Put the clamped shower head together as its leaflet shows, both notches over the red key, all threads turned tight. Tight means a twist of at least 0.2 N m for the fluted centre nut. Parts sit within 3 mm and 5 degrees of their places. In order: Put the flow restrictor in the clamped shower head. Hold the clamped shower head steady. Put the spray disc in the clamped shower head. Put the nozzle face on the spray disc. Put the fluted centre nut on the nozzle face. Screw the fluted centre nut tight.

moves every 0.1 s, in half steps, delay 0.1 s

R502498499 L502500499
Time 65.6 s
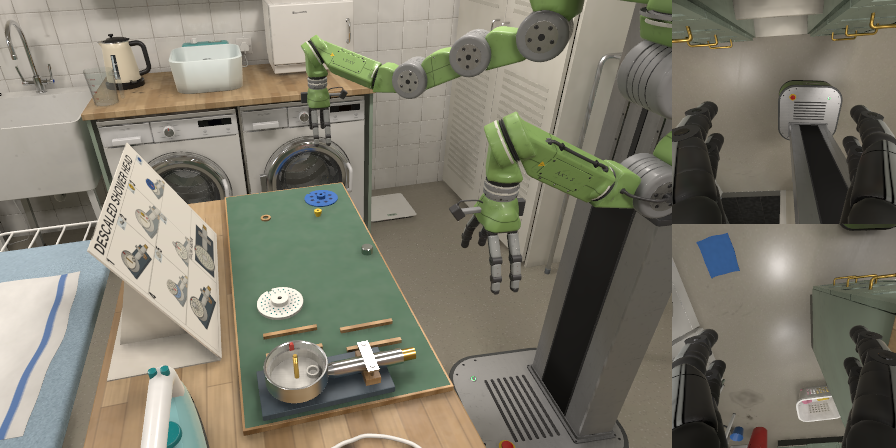C532 R483642619500600500514500401126t518426647i518574647m482574647r482426647e551590583 L569642441500600500486500599126t518574647i518426647m482426647r482574647e641606449

B504499497
B514498489
R500498498 B527495479
B536493473
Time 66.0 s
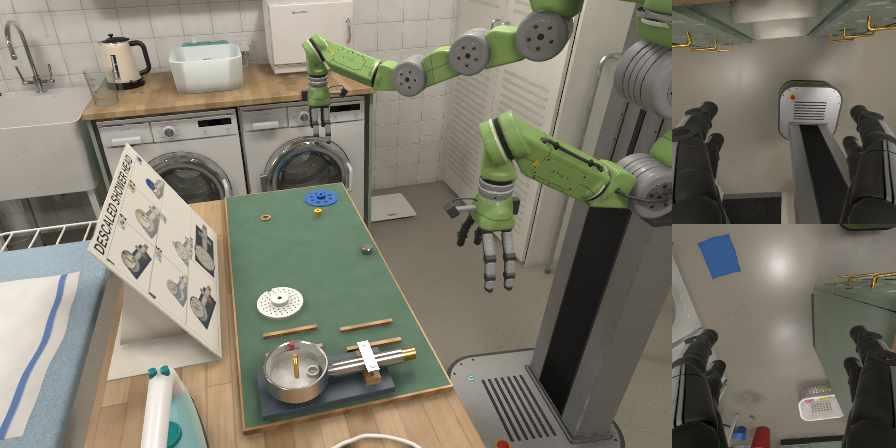C532 R483641623500600500512500401126t518426647i518574647m482574647r482426647e549589585 L565641443499600500489500599126t518574647i518426647m482426647r482574647e637606449

B540493471
B537494472
B528495478
B515497489
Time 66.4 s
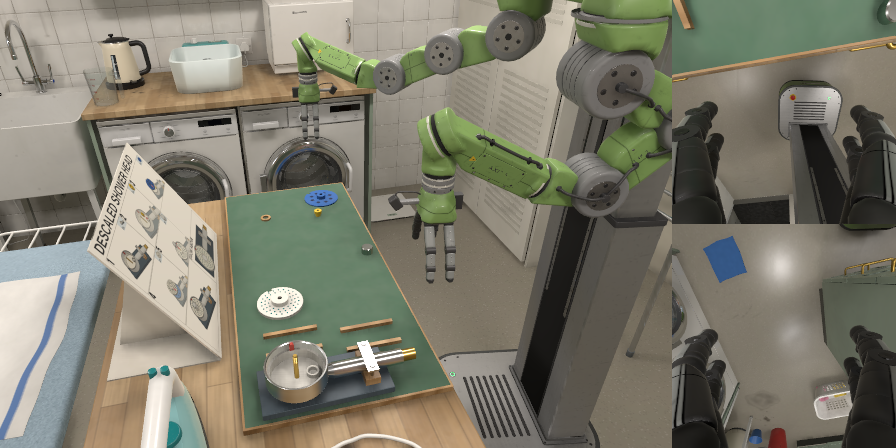C532 R475643638501600500503500400126t518426647i518574647m482574647r482426647e540589593 L540642452501600500497500600126t518574647i518426647m482426647r482574647e616606451

hold
hold
hold
hold
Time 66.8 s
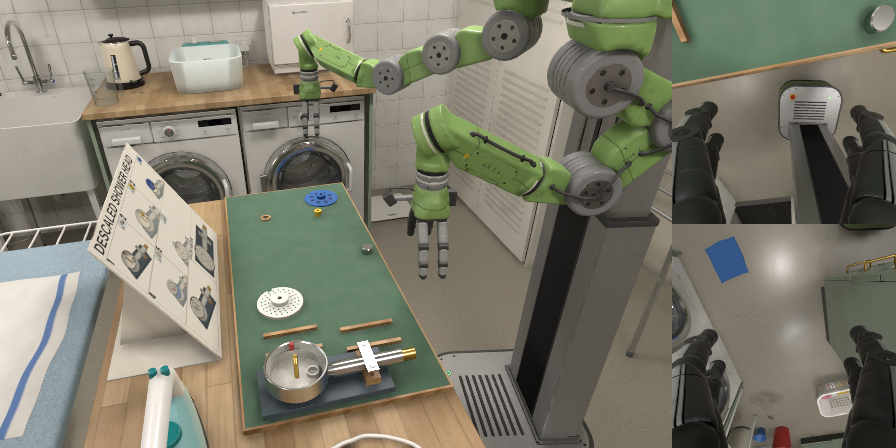C532 R477641640500600500502500400126t518426647i518574647m482574647r482426647e539591596 L541641452500600500498500600126t518574647i518426647m482426647r482574647e613606452

hold
hold
hold
hold
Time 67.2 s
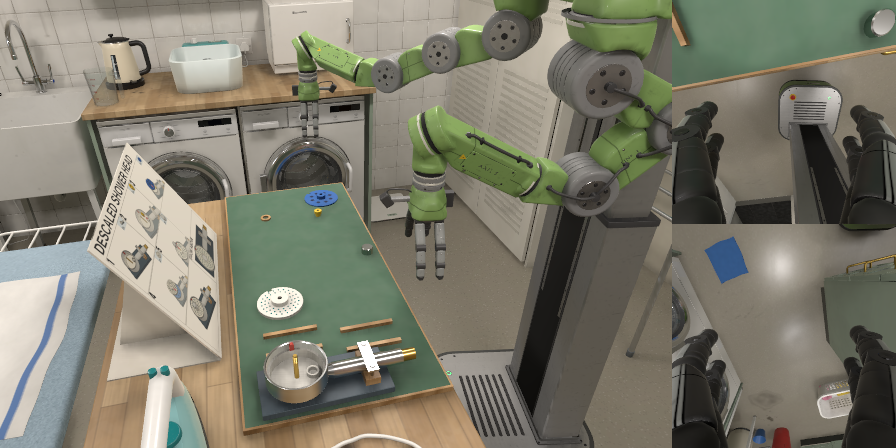C532 R475643640501600500502500400126t518426647i518574647m482574647r482426647e538589596 L539642453500600500498500600126t518574647i518426647m482426647r482574647e612606452

hold
Lt500499500i500501500m500501500r500499500
L498500500t500494500i500506500m500506500r500494500
L493498504500498500500t500488500i500512500m500512500r500488500
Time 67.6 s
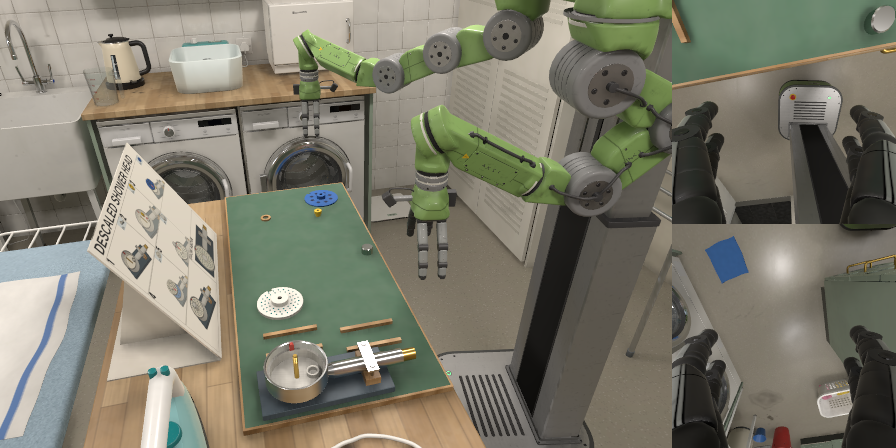C532 R476642640500600500502500400126t518426647i518574647m482574647r482426647e538590596 L540642453500600500498500600126t518573647i518427647m482427647r482573647e612606452

L491496510500494500500t500489500i500511500m500511500r500489500
L489496514498492501500t500491500i500511500m500511500r500489500
L485496519497490503500t500494500i500511500m500511500r500489500
L480496524497486503500t500495500i500511500m500511500r500489500
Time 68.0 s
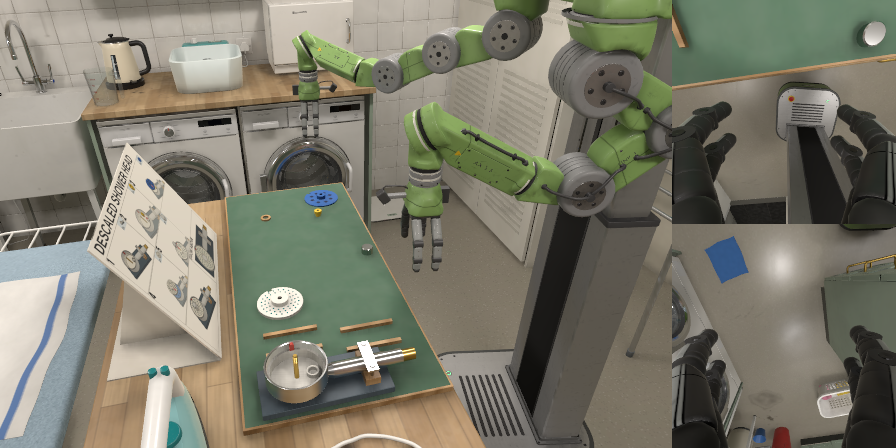C532 R475642640500600500502500400126t518426647i518574647m482574647r482426647e538590596 L537641456500600498494502600102t518559647i518441647m482441647r482559647e610606452

L474494531497484503500t500495500i500511500m500511500r500489500
L469494538497482503500t500493500i500511500m500511500r500489500
L470494532499484504500t500492500i500511500m500511500r500489500
L486496517t500492500i500511500m500511500r500489500
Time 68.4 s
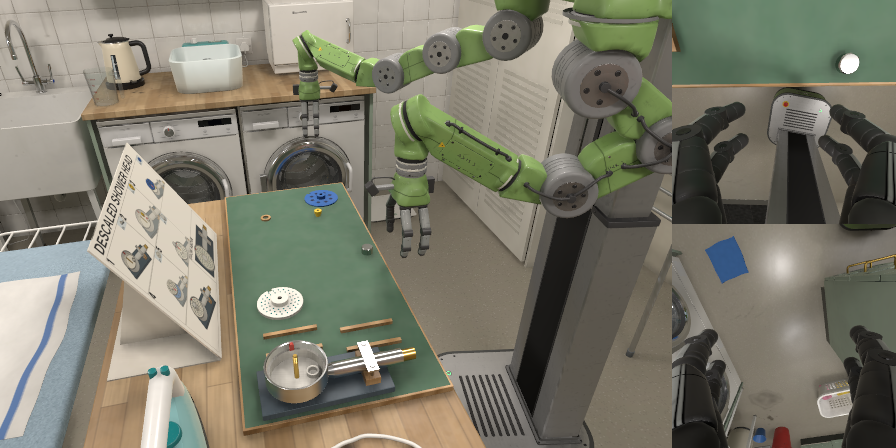C532 R476642640500600500502500400126t518426647i518574647m482574647r482426647e538590596 L530640463498600496481504598080t518552647i518455647m482455647r482545647e603607452

L499498504500498502500t500491500i500512500m500512500r500488500
Lt500491500i500512500m500512500r500488500
Lt500492500i500512500m500512500r500488500
L503500497502500500500t500489500i500507500m500507500r500493500
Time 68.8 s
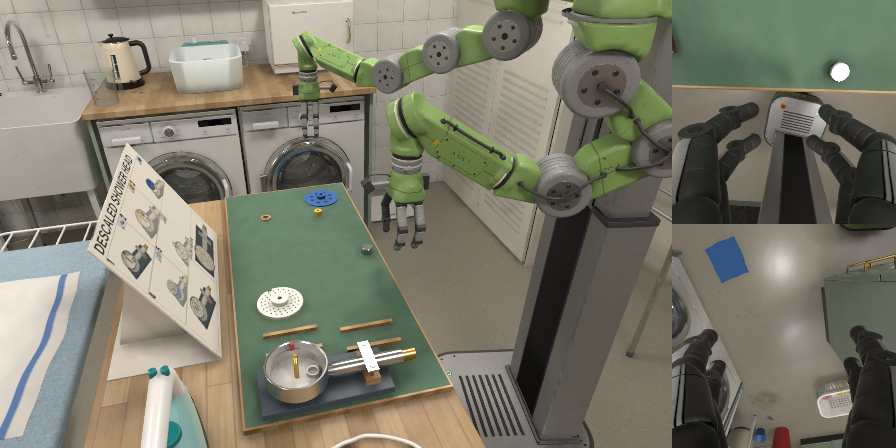C532 R476642640500600500502500400126t518426647i518574647m482574647r482426647e538590596 L529640464497600495479504598055t518540647i518469647m482469647r482531647e601607453

Lt500488500i500506500m500506500r500494500
Lt500488500i500504500m500504500r500496500
Lt500497499i500507498m500507498r500493498
Lt500490496i500518494m500518494r500482494
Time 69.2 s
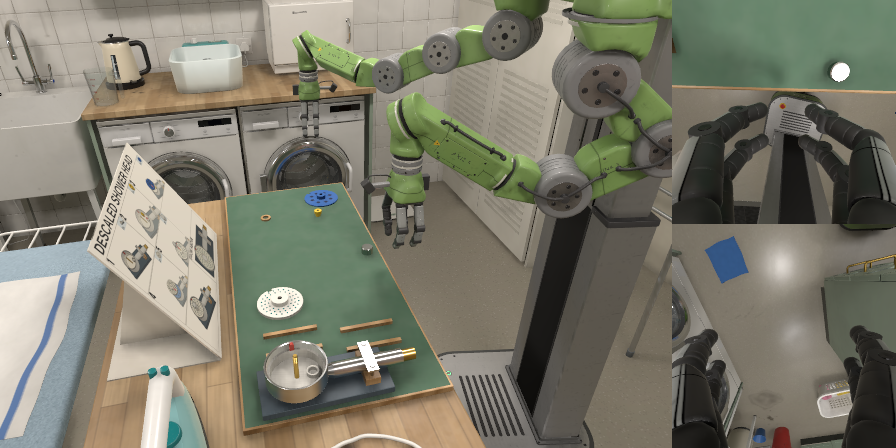C532 R475642640500600500502500400126t518426647i518574647m482574647r482426647e538590596 L529640464497600496479504598034t518526647i518477647m482477647r482523647e601607453

Lt500498500i500501500m500501500r500499500
L505498497t500492498i500506498m500506498r500494498
Lt500501502i500491503m500491503r500509503
hold
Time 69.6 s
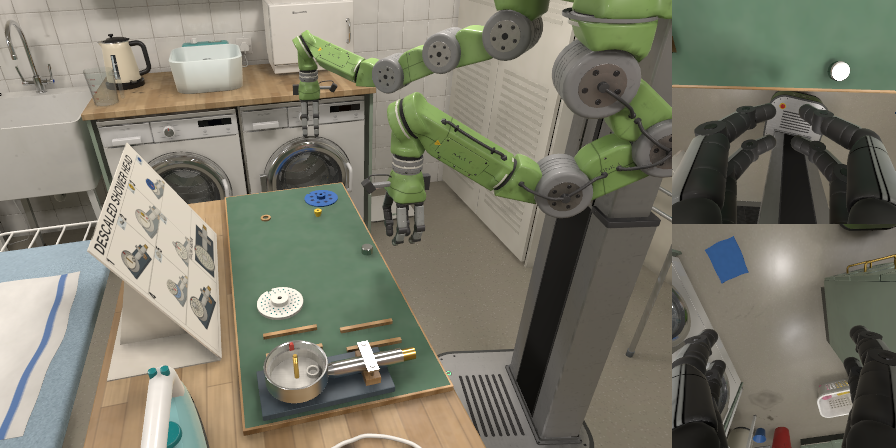C532 R476642640500600500502500400126t518426647i518574647m482574647r482426647e538590596 L529640464497600496479504598019t518520645i518485644m482485644r482515644e601607453

hold
L484498507500496502500
L462496522498490501500
L430492545498482501500
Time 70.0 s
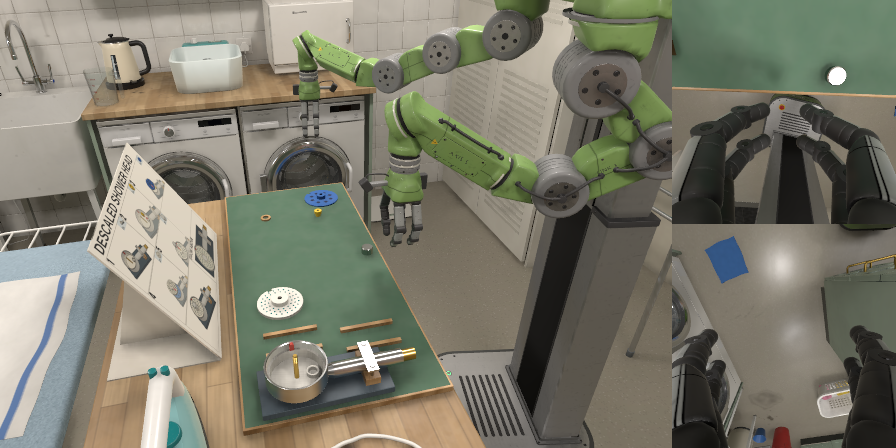C532 R476642640500600500502500400126t518426647i518574647m482574647r482426647e538590596 L527640466497600495476504597029t518523647i518478647m482478647r482522647e600607453

L400490567497476505500
L386488582494470507500e381484550
L382488592494466509500e383468559
L390492600495462511500e394464566
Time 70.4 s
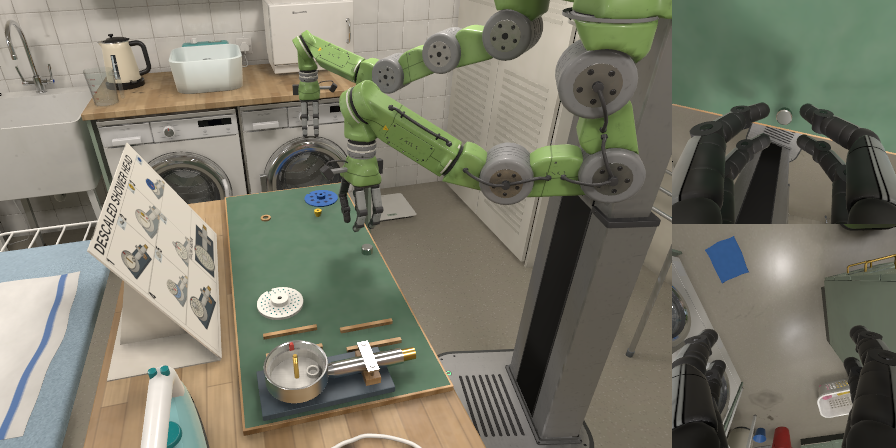C532 R475642640500600500502500400126t518426647i518574647m482574647r482426647e538590596 L504638481497599490458508590029t518523647i518478647m482478647r482522647e578604461

Re500498502 L402496602497460514500e403476572
L424502597496458516500
L446508588496458516500
L471516571498460516500
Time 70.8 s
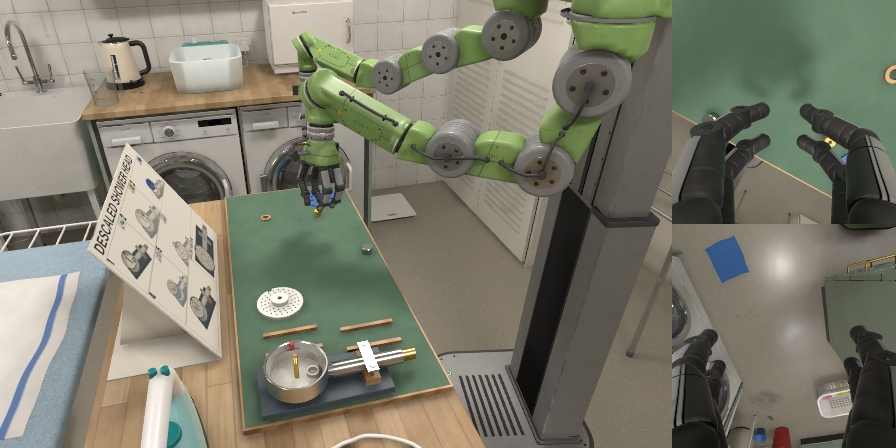C532 R475642640500600500502500400126t518426647i518574647m482574647r482426647e539590596 L484639502494598483432508572029t518523647i518478647m482478647r482522647e556597476

L491520557498462516500
L503522542499468514500
L508520529499474512500
L510514517500482508500
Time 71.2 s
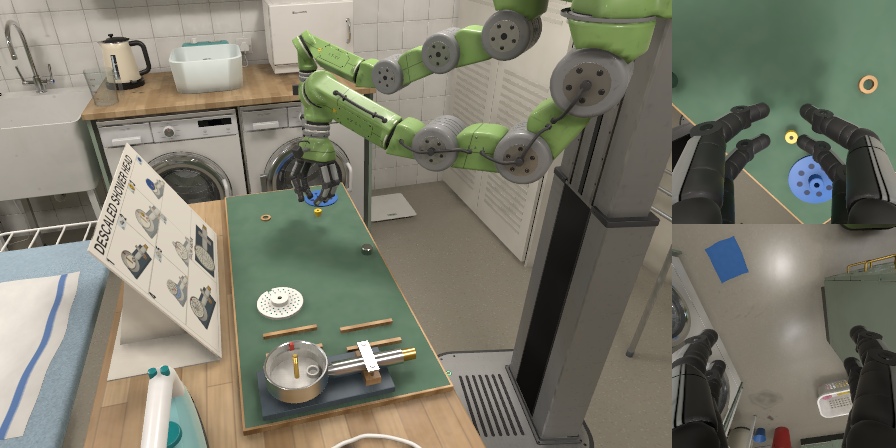C532 R475642640500600500502500400126t518426647i518574647m482574647r482426647e538590596 L482643514490597478414503552029t518523647i518478647m482478647r482522647e551598486

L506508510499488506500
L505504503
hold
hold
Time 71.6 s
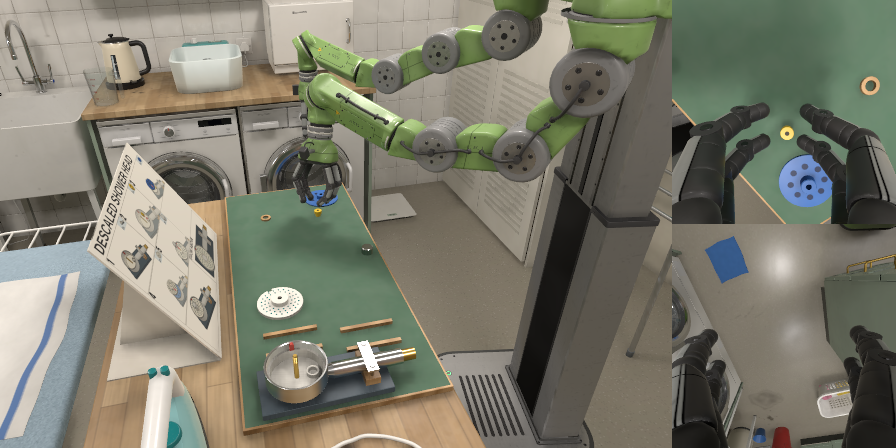C532 R475642640500600500502500400126t518426647i518574647m482574647r482426647e538590596 L482645517488596476411500545029t518523647i518478647m482478647r482522647e552599488

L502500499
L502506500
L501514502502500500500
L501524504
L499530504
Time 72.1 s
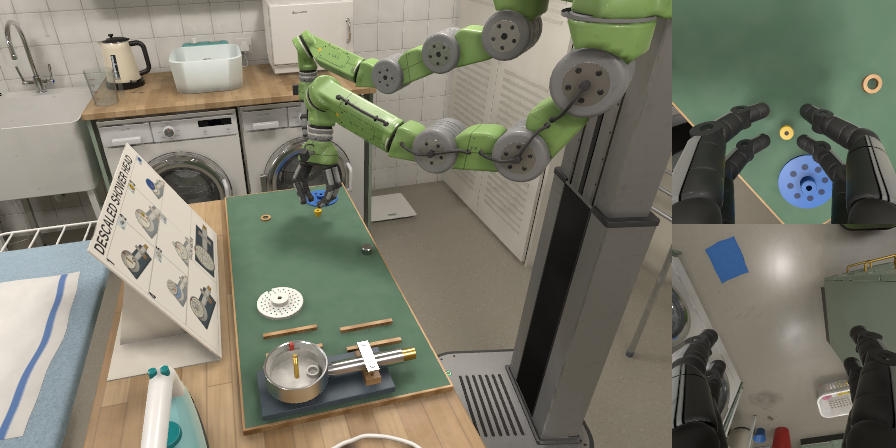C532 R475642640500600500502500400126t518426647i518574647m482574647r482426647e538590596 L482647517488597477411500545029t518523647i518478647m482478647r482522647e552600488

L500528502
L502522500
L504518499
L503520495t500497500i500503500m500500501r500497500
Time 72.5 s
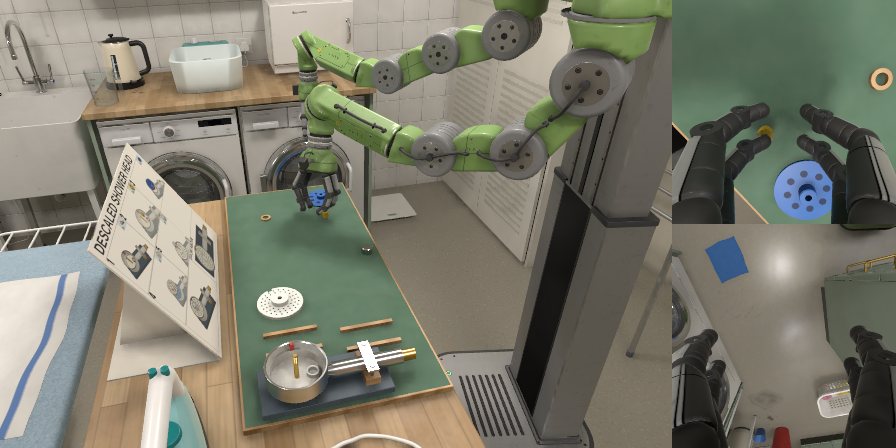C532 R475642640500600500502500400126t518426647i518574647m482574647r482426647e538590596 L482652519488597477411500545029t518523647i518478647m482480645r482522647e552602489

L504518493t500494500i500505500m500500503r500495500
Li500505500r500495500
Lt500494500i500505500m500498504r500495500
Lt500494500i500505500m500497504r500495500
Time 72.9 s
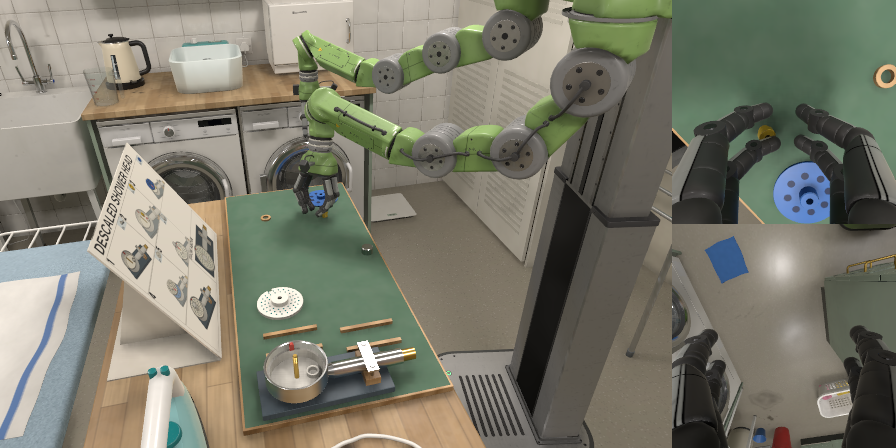C532 R476642640500600500502500400126t518426647i518574647m482574647r482426647e538590596 L482654519488597478411500545020t518518647i518482647m482491643r482518647e552603489

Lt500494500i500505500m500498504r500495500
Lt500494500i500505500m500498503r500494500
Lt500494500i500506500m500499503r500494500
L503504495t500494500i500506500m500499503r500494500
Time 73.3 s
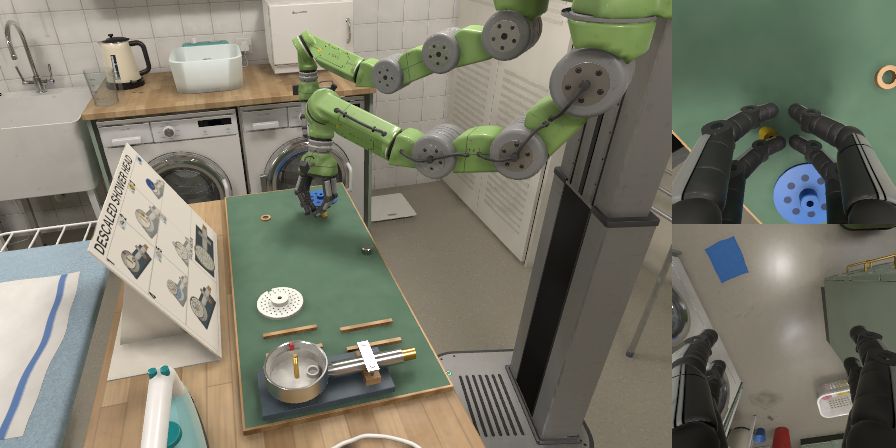C532 R475642640500600500502500400126t518426647i518574647m482574647r482426647e538590596 L482654519488597477411500545007t518510647i518487647m482496644r482513647e552603488

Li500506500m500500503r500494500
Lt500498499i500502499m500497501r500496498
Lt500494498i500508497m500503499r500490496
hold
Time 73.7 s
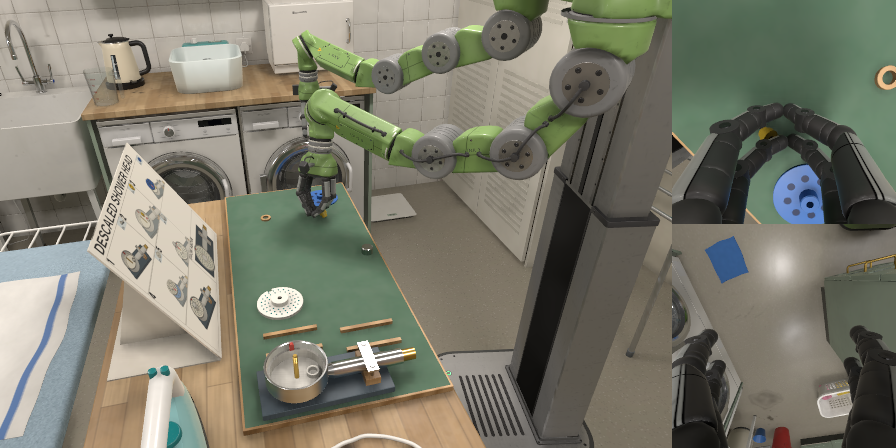C532 R475642640500600500502500400126t518426647i518574647m482574647r482426647e538590596 L482654519488597477411500545000t518506647i518492647m482498645r482510648e552604488

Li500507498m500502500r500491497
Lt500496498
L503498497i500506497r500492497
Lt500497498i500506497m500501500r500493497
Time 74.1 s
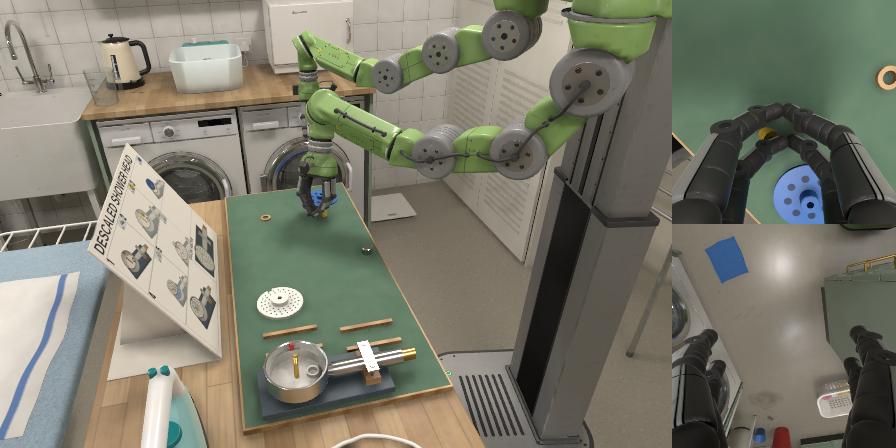C532 R475642640500600500502500400126t518426647i518574647m482574647r482426647e538590596 L482654519488597477411500545000t518505647i518492647m482498645r482509648e552604488

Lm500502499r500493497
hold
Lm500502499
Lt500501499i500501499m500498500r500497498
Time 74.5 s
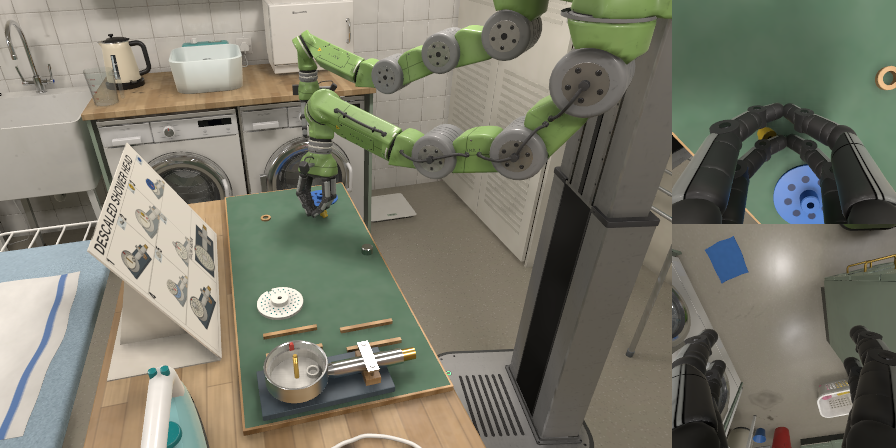C532 R475642640500600500502500400126t518426647i518574647m482574647r482426647e538590596 L482654518488597477411500545000t518505647i518493647m482497645r482509648e552604488

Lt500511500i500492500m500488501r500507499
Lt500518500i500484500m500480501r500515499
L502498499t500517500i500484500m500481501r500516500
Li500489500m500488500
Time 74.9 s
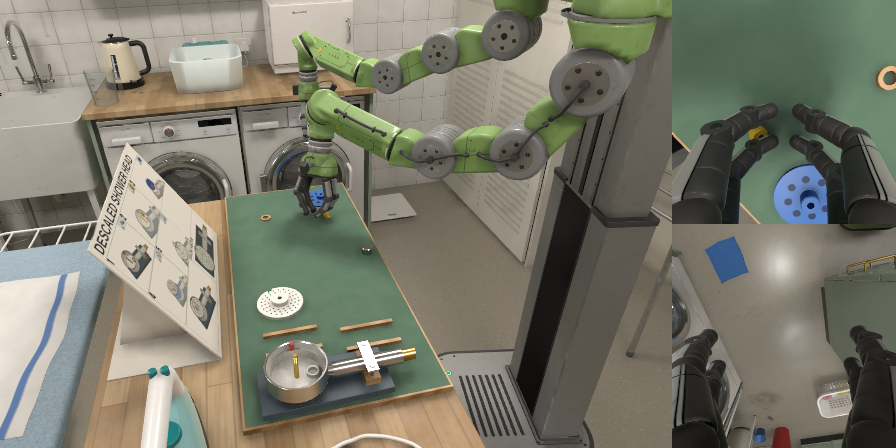C532 R475642640500600500502500400126t518426647i518574647m482574647r482426647e538590596 L482655518488597477411500545020t518519647i518483647m482483646r482517646e552604488

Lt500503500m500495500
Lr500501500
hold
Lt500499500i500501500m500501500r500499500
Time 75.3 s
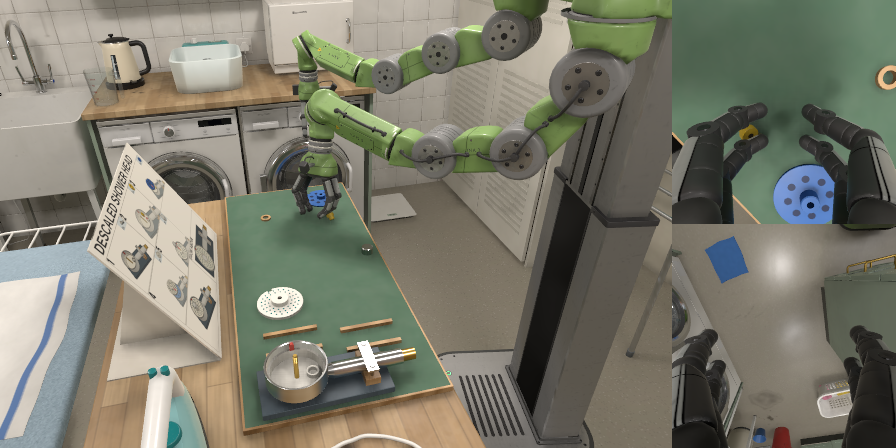C532 R475642640500600500502500400126t518426647i518574647m482574647r482426647e538590596 L482654519488597477411500545033t518525647i518476647m482476646r482525647e552603489

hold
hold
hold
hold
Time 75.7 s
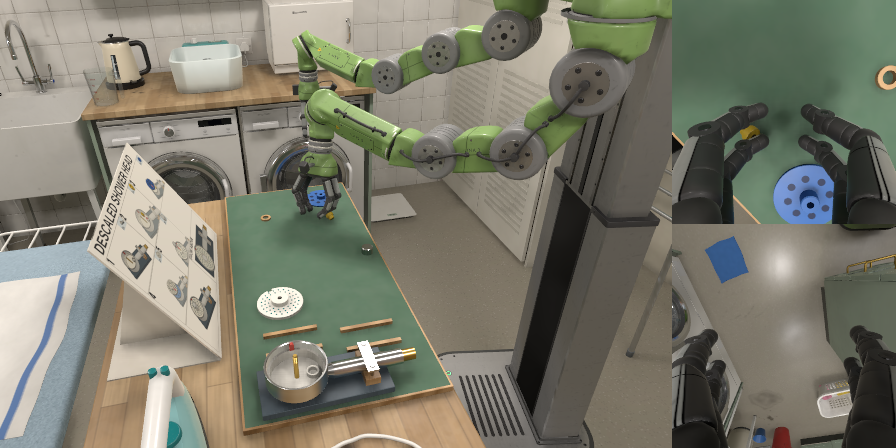C532 R475642640500600500502500400126t518426647i518574647m482574647r482426647e538590596 L482654519488597477411500545031t518524647i518476647m482476646r482524647e552603489

L503488497
L503480497502498500500
L505482497501490502500
L505486497503480505500
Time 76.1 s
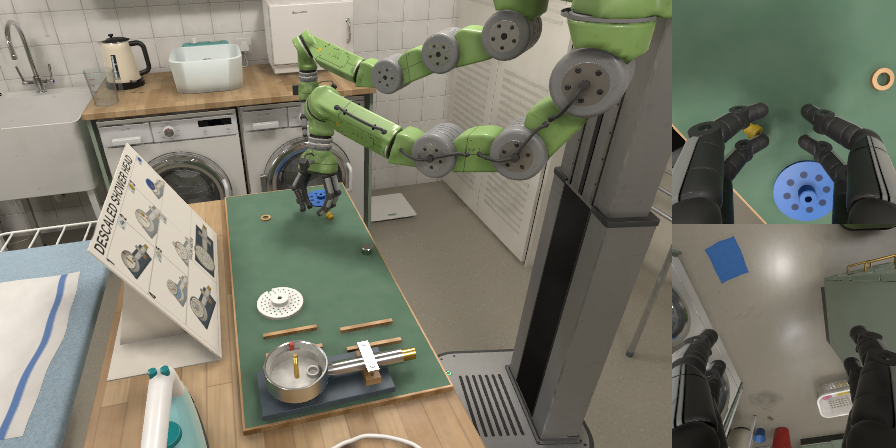C532 R475642640500600500502500400126t518426647i518574647m482574647r482426647e538590596 L482652518488597478410499543031t518524647i518476647m482477646r482524647e552603488

L507488497506462508500
L509492498510444511500
L508496500512432511500
L508496500514426511500i500501500r500499500
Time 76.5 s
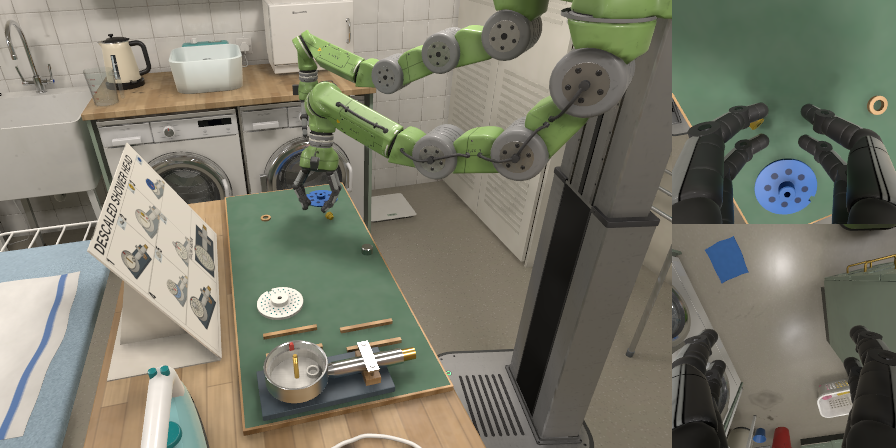C532 R475642640500600500502500400126t518426647i518574647m482574647r482426647e538590596 L483650519489597479401491511031t518524647i518477647m482477646r482524647e552604488

L510496500513426513500t500499500
L510496500512426511500
L510496500512424511500
L511498498510424509500
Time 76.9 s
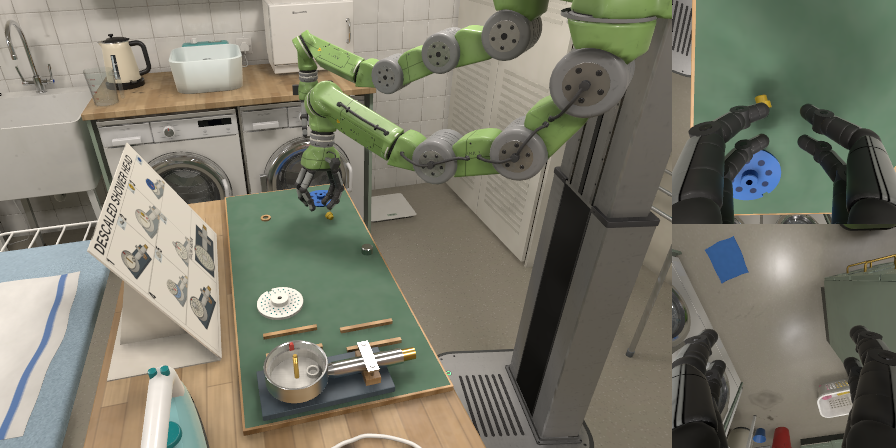C532 R475642640500600500502500400126t518426647i518574647m482574647r482426647e538590596 L484650519491598483412484454029t518523646i518477646m482477646r482523647e552606487

L511498498510424509500
L508498500510426509500
L508498500510424509500
L508496500511424507500
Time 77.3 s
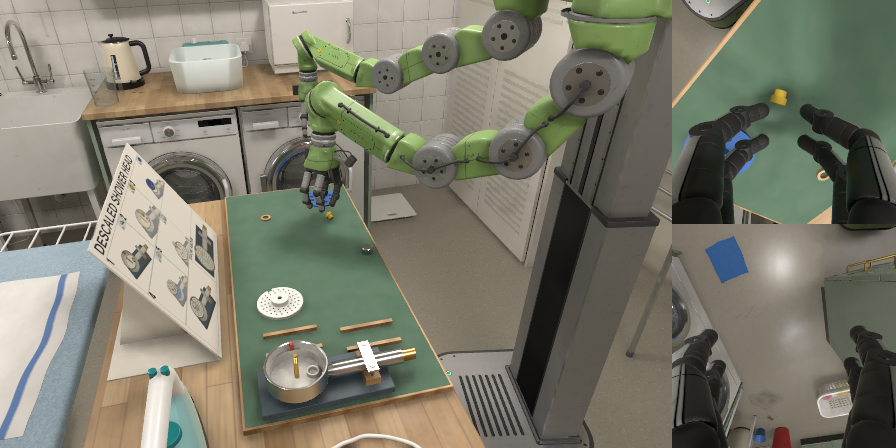C532 R475642640500600500502500400126t518426647i518574647m482574647r482426647e538590596 L486650520493599486453485413029t518523646i518477646m482477646r482523647e552608487

L511498498511424507500
L511500498509424506500
L510500500509424504500
L508498500509424504500
